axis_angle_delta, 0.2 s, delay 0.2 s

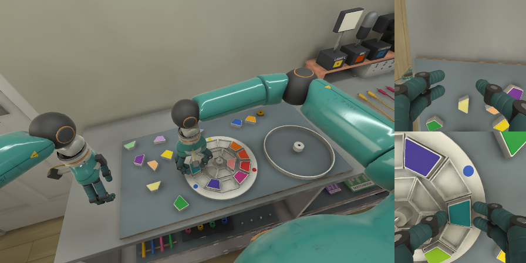R 456 55 51, 0 1 -100, 13 99 1, 34, tips 0 -26 145, 12 25 147, -12 25 147. L 455 314 118, 0 0 -100, 99 -12 0, 42, tips 0 30 146, 12 -29 147, -12 -28 146. Base. Camera 117 127 591, 65 -19 -73, -37 -93 -9

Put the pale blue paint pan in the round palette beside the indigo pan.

right position: 4.8 -2.0 1.5; rotation: 0.00 0.00 1.00 17.1; gripper: 3.5; thumb: 0.0 -0.1 0.0; index: 0.0 0.0 0.0; middle: 0.0 0.0 0.0
left position: 0.0 0.0 0.0; gripper: 4.2; thumb: 0.0 0.0 0.0; index: 0.0 0.0 0.0; middle: 0.0 0.0 0.0
base: 0.0 0.0 0.0
